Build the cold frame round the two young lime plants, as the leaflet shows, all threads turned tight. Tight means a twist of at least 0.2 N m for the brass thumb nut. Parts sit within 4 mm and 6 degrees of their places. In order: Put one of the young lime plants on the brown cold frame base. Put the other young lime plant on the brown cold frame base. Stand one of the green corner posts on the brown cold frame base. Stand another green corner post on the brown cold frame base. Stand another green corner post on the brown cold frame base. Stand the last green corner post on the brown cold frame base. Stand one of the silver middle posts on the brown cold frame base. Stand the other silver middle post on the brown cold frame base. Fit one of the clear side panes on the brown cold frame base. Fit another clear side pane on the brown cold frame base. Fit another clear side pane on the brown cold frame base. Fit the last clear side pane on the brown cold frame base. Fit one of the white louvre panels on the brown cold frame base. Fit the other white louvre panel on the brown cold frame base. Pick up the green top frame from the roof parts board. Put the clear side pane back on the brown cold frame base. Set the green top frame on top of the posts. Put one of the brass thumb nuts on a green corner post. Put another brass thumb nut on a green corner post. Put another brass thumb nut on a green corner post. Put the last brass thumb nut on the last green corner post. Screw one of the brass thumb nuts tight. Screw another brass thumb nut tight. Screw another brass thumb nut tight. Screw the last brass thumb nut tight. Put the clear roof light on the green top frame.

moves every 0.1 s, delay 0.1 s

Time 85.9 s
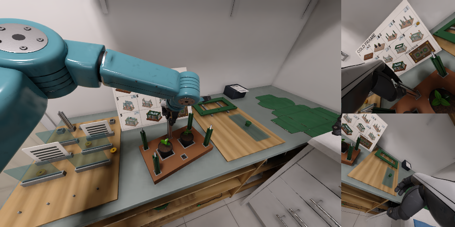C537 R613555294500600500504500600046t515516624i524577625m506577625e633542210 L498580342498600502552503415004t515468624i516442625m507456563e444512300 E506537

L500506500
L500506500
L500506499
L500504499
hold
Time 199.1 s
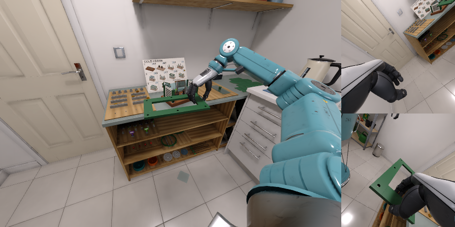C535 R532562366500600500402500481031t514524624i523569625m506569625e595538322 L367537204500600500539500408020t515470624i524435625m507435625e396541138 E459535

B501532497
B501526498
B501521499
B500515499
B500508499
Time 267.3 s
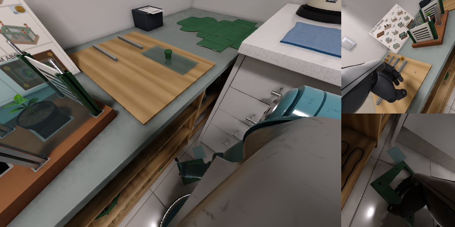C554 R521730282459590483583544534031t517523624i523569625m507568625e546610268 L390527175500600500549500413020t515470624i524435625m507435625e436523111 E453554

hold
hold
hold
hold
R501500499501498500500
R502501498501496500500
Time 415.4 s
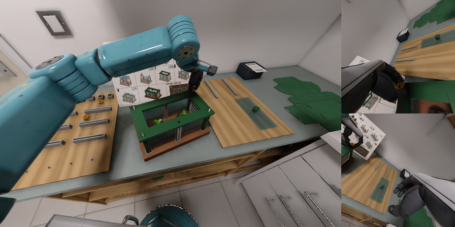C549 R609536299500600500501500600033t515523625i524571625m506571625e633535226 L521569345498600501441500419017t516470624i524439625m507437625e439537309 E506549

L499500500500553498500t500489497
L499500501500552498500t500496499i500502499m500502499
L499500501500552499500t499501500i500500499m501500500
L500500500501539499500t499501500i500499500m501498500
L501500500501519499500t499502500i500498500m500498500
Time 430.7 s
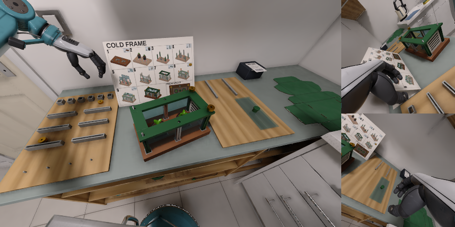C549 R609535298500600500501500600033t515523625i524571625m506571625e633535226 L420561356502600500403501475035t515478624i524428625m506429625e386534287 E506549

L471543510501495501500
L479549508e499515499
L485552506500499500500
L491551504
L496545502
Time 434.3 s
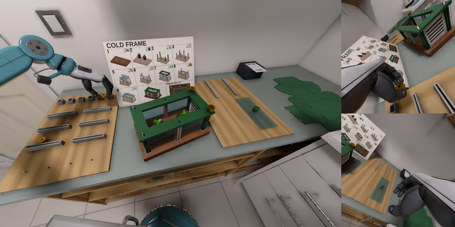C549 R609535299500600500501500600033t515523625i524571625m506571625e633535226 L426580348499600501409499458019t515470624i524438625m507436625e376542276 E506549

L542480471500497499500
L542481472500497499500t501488497
L542481472499497499500e503491505
L543481471499497499500
L541482472500497499500
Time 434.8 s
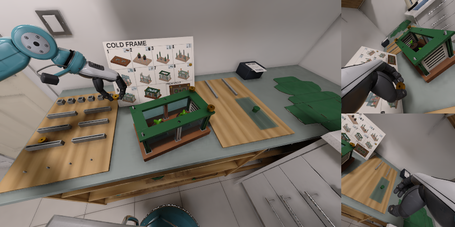C549 R609535298500600500501500600033t515523625i524571625m506571625e633535226 L448570332499600500412500452018t515471624i524439625m507436625e375539275 E506549

L540483473500497499500
L533487478499497500500
L524492484499496500500
L514496490
hold
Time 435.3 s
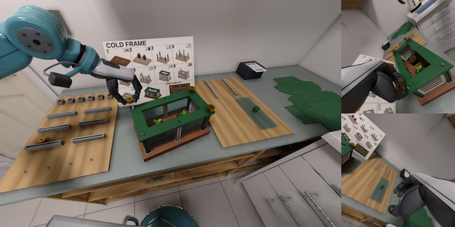C549 R609535298500600500501500600033t515523625i524571625m506571625e633535226 L464563321500600500415500447018t515470624i524439625m507436625e380535281 E506549

Lt501490497i500504499
Lt501492498i500503499m499505498
hold
hold
L500502500m500505499
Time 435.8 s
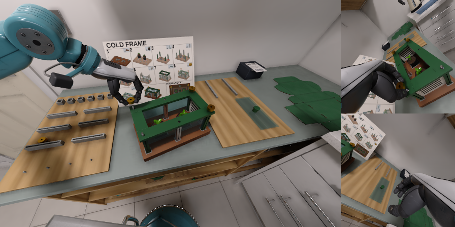C549 R609535298500600500501500600033t515523625i524571625m506571625e633535226 L466563320500600500415500447018t515471624i524439625m506436625e381534282 E506549

L500505500
L500506499
L500506499501500499500
L500506500
L500506500
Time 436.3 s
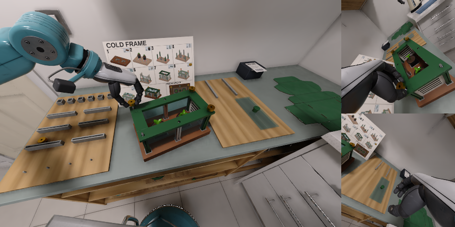C549 R609535298500600500501500600033t515523625i524571625m506571625e633535226 L466565320501600501415501447018t515471624i524439625m506436626e380535281 E506549

L500506500
L500506500
L500506500
L500505500
L500503500
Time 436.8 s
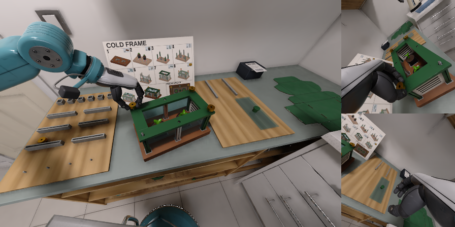C549 R609535298500600500501500600033t515523625i524571625m506571625e633535226 L466569320501600501415501447018t515471624i524439625m506436626e380537281 E506549

hold
hold
L500501500500520501500
L499501500500541501500
L499501501500552500500t499491498m500505498e516505517
L500501501500555500500t499489497i499504499m500506497
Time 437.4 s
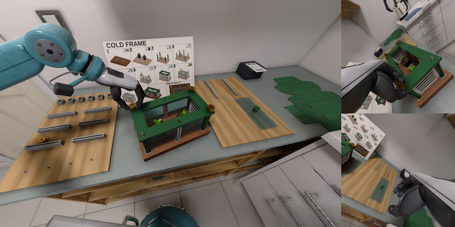C549 R609535298500600500501500600033t515523625i524571625m506571625e633535226 L466569320500600501404500473018t516471624i524439625m506436625e381538282 E506549

L500501501501557500500t499488497
L500501501501557500500t499490497m500505498
L501501501500557501500t499496499i500501500m500502500e543500531
L501501501500556501500t500501500i500499500m500500501
L501500501501539501500t500501500i500499500m500499500
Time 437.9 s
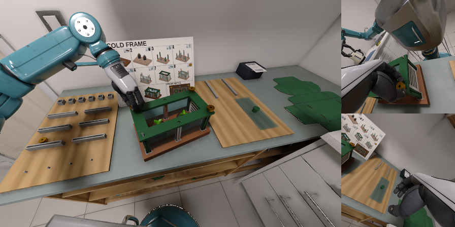C549 R609536299500600500501500600033t515523625i524571625m506571625e633535226 L466570321501600500426501567018t516470624i524439625m506436625e398541297 E506549

L500501500501517501500t500502500i500498500m500498500
Lt500502500i500498500m500497500
Lt500504500i500496500m500496500
Li500495500
Lt499502500m500498500
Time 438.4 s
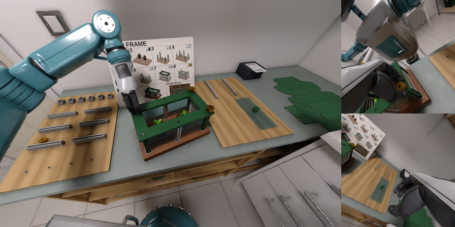C549 R609536299500600500501500600033t515523625i524571625m506571625e633535226 L466570321501600501454500589024t516473624i524436625m506434625e406541301 E506549

L500499500i500497500
Lm501499500
L500495500t499502500i500497500m501497500
L500487500e501490501
L498477500t500502500m500498500e499480500
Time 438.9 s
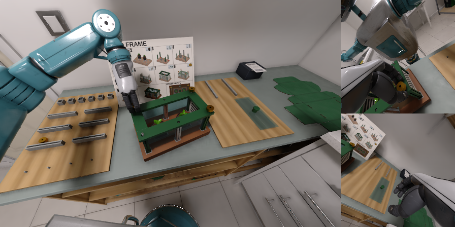C549 R609536299500600500501500600033t515523625i524571625m506571625e633535226 L466569321501600501454500589031t516476624i524430625m506431625e406541301 E506549

L493469498e496476498
L484471497500496500500e488482493
L472485496499489500500e474494485
L461501494499483500500e461504476
L454514493500481500500e455510468
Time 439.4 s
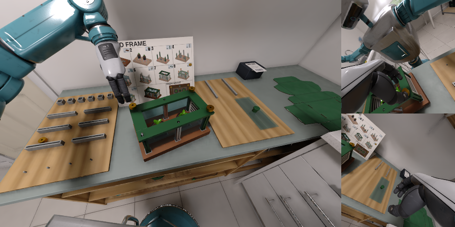C549 R609535299500600500501500600033t515523625i524571625m506571625e633535226 L459556319501600501447500585035t515478624i524428625m507428625e400532298 E506549

L451520492500481500500e455511463
L450522492500481500500e458510459
L450523492500482500500e463509457
L450522492500482500500
L450522492500481500500
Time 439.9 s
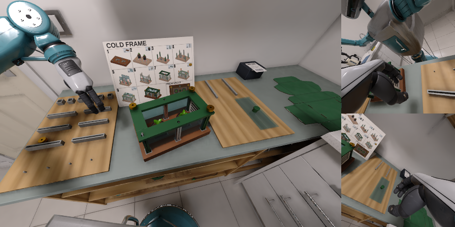C549 R609535299500600500501500600033t515523625i524571625m506571625e633535226 L434566316501600501422500562035t515478624i524428625m507428625e378537278 E506549

L450522492500481500500
L450522492500482500500
L450522492500482500500
L450522493500482501500
L450523493500483501500
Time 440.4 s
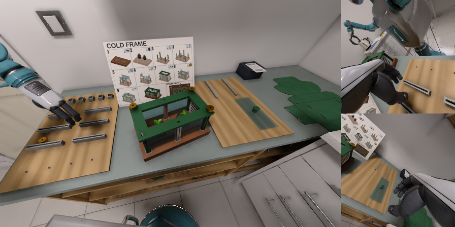C549 R609536299500600500501500600033t515523625i524571625m506571625e633535226 L407578312501600501405501532035t515478624i524428625m507428625e366539256 E506549

L450523492500485500500
L450523492500487500500
L452523493500486500500
L456523493500484501500
L464521494500484501500
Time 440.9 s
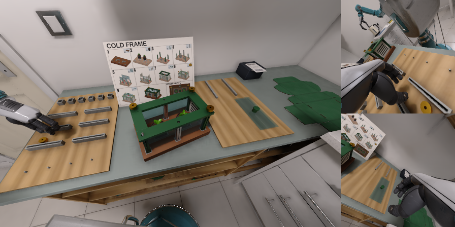C549 R609536299500600500501500600033t515523625i524571625m506571625e633535226 L381590308501600501400501505035t515478624i524428625m507428625e363537243 E506549

L477517496500486501500
L488512499500490500500
L496505500
hold
L500500500500500501500
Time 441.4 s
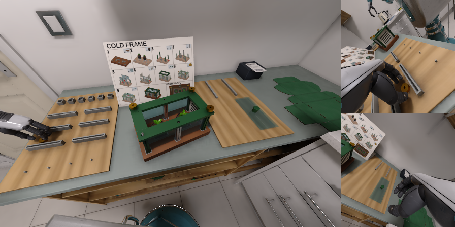C549 R609536299500600500501500600033t515523625i524571625m506571625e633535226 L370598306501600501401501484035t515478624i524428625m507428625e363536239 E506549

L500500500
hold
L501504499
L501509497t500498500i500501500m500502500
L500511497t500495500i500504500m500505500
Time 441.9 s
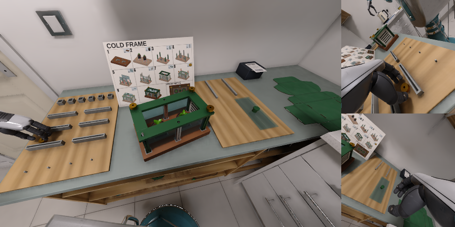C549 R609536299500600500501500600033t515523625i524571625m506571625e633535226 L370598306500600501401500484035t515478624i524428625m507428625e363536239 E506549

L500510499m500505500
L500507500t500496500i500504500m500505500
Lt500496500i500504500m500505500
L500501500t500496500i500504500m500505500
Lt500496500i500504500m500506500
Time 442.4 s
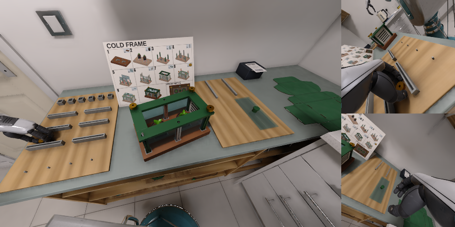C549 R609536299500600500501500600033t515523625i524571625m506571625e633535226 L370603305500600501401500484024t515473624i524434625m506435626e363536239 E506549

Lt500500499i500504500m500500499
Lt500500499i500505500
Li499505500
Lt500497500i499500500m500502500
Lt500491499i499502499m500505499
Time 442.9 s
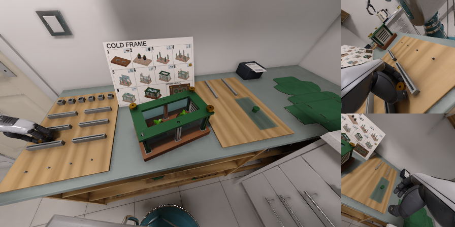C549 R609536299500600500501500600033t515523625i524571625m506571625e633535226 L370603305500600501401500484021t515473624i524439626m507436625e363536239 E506549

Lt501486497i499504498m500506498
Li499506498m499506498
L500497500t501486496i499506498m499507497
L501489500m500507498
L503477500
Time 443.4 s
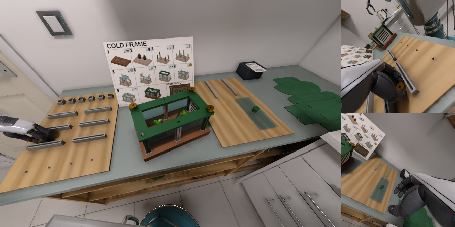C549 R609536299500600500501500600033t515523625i524571625m506571625e633535226 L370602305500600501401500484018t516471624i524439625m506437625e363536239 E506549

L510466499500501500500e499500491
L522463497500502500500e500497489
L538472496500504499500e500496489
L548482495500506500500e500497493
L553486495500506500500
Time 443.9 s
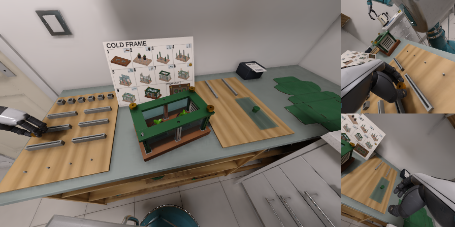C549 R609535299500600500501500600033t515523625i524571625m506571625e633535226 L379587304500600501401500487018t516471624i524439625m507437626e363534234 E506549

L554487494500506499500
L554487494500506499500
L554487494500506499500
L554487495499505499500
L553487495500505499500
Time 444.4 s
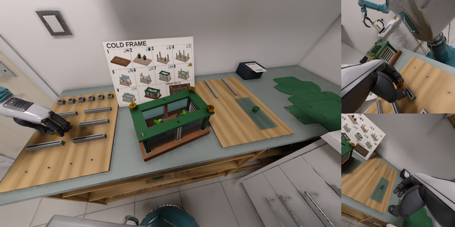C549 R609535299500600500501500600033t515523625i524571625m506571625e633535226 L404581301499600502400499497018t516471624i524439625m507437626e363534236 E506549

L553487494500506499500
L554486494500506499500
L554486495500506499500t500488497m499508497
L553487495500505499500
L553487494500505499500e515503545
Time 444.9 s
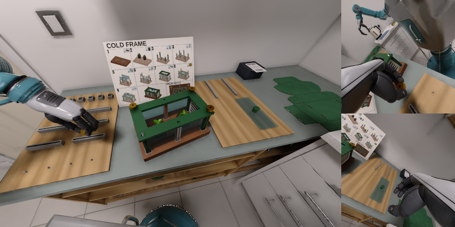C549 R609535299500600500501500600033t515523625i524571625m506571625e633535226 L435573298499600501400499508018t516471624i524439625m506437626e365537251 E506549

L553486494500505499500
L553486495500504499500
L553487494500504499500
L551488494500504499500
L545490495500505499500
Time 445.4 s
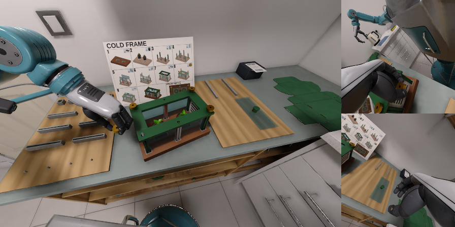C549 R609536299500600500501500600033t515523625i524571625m506571625e633535226 L463566295500600501401500516018t515471624i524439625m506438625e376538277 E506549

L533494497500505499500
L520498498500504500500e518496517
L508500499e506496506
L502500499500501499500
hold
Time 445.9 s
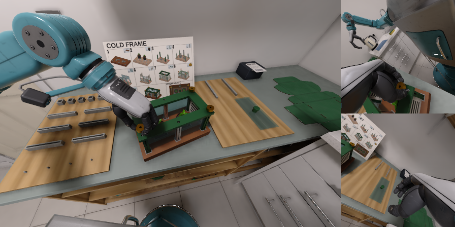C549 R609536299500600500501500600033t515523625i524571625m506571625e633535226 L478564293499600501403499523018t515471624i524439625m506438625e389536290 E506549

hold
hold
L500502500
L499504500501500499500
L499505500
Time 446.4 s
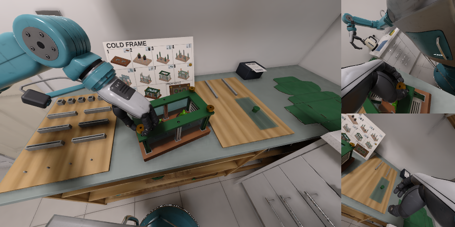C549 R609535299500600500501500600033t515523625i524571625m506571625e633535226 L478564293501600501403500523018t515471624i524439625m506438625e388537290 E506549

L499505500501500499500
L499506500502500499500
L499506500t499488497i499505499
L500506500
L500506500
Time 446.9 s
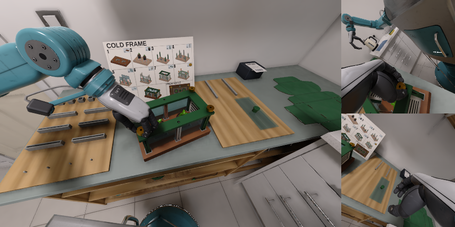C549 R609535299500600500501500600033t515523625i524571625m506571625e633535226 L478567293502600504403501523018t515471624i524439625m506438625e386538288 E506549

L500506500t500490498i499503499m500507497
L500505500t500492498m500506497
L500503500t500491498
hold
hold
L500501501501523501500
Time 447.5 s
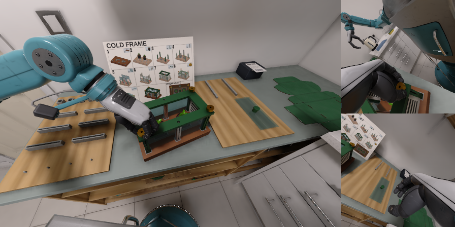C549 R609535299500600500501500600033t515523625i524571625m506571625e633535226 L478569293502600504403501524018t514472624i523439625m506438625e386540288 E506549

L500501501501545501500
L500501501500556500500
L500501501499557500500t499489497m500506497e542506528
L500501501500557500500t499487496i500504498m500507497
L501501501501557500500t500490498i500503499m500506498e548497523
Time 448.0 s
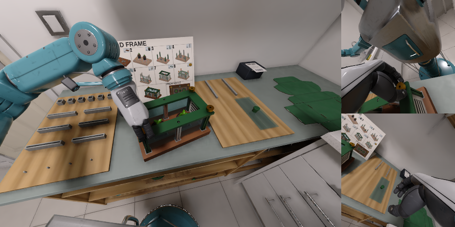C549 R609535299500600500501500600033t515523625i524571625m506571625e633535226 L478569293504600502443501582018t515472624i523439625m506438625e400543298 E506549

L501500501501558500500t500497500i500501500m500502500e545482519
L501500500500554501500t500501500i499500500m500499500e539468514
L501501500499534501500t499502500i499499500e525475507
L500500501499513501500t499502500i500498500m500498500
L499500500t499502500i500498500m500497500
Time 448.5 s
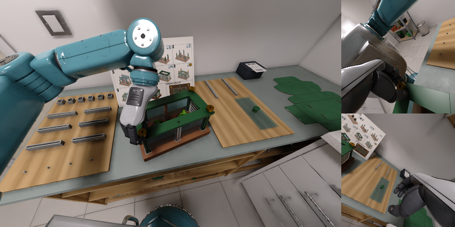C549 R609535299500600500501500600033t515523625i524571625m506571625e633535226 L478569293504600497529502596021t516473625i523438625m506437625e419535306 E506549

Lt500505500i500494500m500495500
Lt500504500i500494500m500495500
Lt500501500
R499500500 Li500498500
R494500505 L500499500
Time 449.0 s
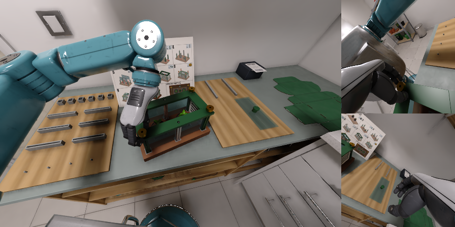C549 R609536299500600500501500600033t515523625i524571625m506571625e633535226 L478570293503600497531502595031t515477625i524432625m506431625e420535306 E506549

R487501511 L500498500t500501500i500498500m500499500e498490499
R476504521 L500491501t500501500e500483499
R467508529 L500483501e501477498
R462511533 L501475502e501477497
R461511534 L502471505
